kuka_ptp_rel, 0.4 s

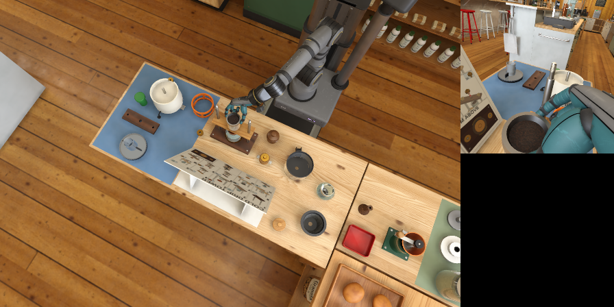R joints 17 -13 1 110 -38 46 105, 458 -183 210, 59 0 -81, 0 -100 0, 35, tips 13 7 105, 13 71 105, 6 37 53. Torso joints 374. Base. Camera 874 49 1346, -23 -15 -96, -46 89 -3

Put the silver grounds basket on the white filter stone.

PTP_REL {A1 4.41, A2 -0.08, A3 3.66, A4 -0.20, A5 1.56, A6 -0.39, A7 -1.21}
GRIP(39.8)
SET_thumb({thumb_x -0.4, thumb_y -16.6, thumb_z 0.9})
SET_index({index_x -1.1, index_y 17.8, index_z 1.5})
